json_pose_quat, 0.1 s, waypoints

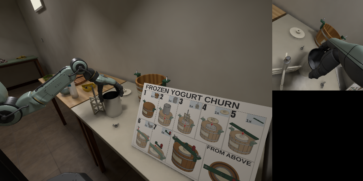R 558 87 125, 0 0 -100, 99 17 0, 100, tips 19 -1 150, 28 118 150, 5 119 150, -16 117 145. Base. Camera 473 -618 505, 31 83 -46, 91 -39 -10
{"arm": {"position": [0.558, 0.087, 0.125], "rotation": [0.000, 0.645, 0.764, 0.000], "gripper": 0.100, "thumb": [0.019, -0.001, 0.150], "index": [0.028, 0.118, 0.150], "middle": [0.005, 0.119, 0.150], "ring": [-0.016, 0.117, 0.145]}, "base": [0.000, 0.000, 0.000]}

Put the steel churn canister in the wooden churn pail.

{"arm": {"position": [0.558, 0.087, 0.126], "rotation": [0.001, 0.645, 0.764, 0.000], "gripper": 0.085, "thumb": [0.022, 0.044, 0.147], "index": [0.027, 0.088, 0.152], "middle": [0.005, 0.106, 0.150], "ring": [-0.016, 0.116, 0.146]}}
